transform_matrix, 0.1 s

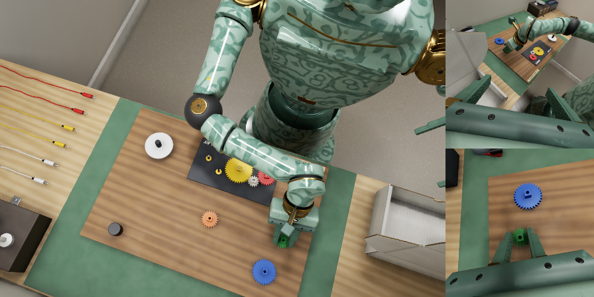R 609 58 835, 52 8 -85, 15 -99 0, 30. L 364 271 1053, 42 -65 -63, -82 -57 4, 110. Base. Camera 764 -58 1739, -34 -12 -93, -37 93 1
right matrix: 0.842 0.150 0.518 0.609 0.127 -0.989 0.080 0.058 0.524 -0.001 -0.852 0.835; gripper: 0.030
left matrix: 0.385 -0.823 0.416 0.364 -0.504 -0.566 -0.653 0.271 0.773 0.042 -0.633 1.053; gripper: 0.110
base: 0.000 0.000 0.000

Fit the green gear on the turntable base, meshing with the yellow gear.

right matrix: 0.843 0.147 0.518 0.609 0.125 -0.989 0.078 0.058 0.524 -0.001 -0.852 0.836; gripper: 0.000
left matrix: 0.385 -0.823 0.417 0.364 -0.504 -0.566 -0.653 0.272 0.773 0.041 -0.633 1.053
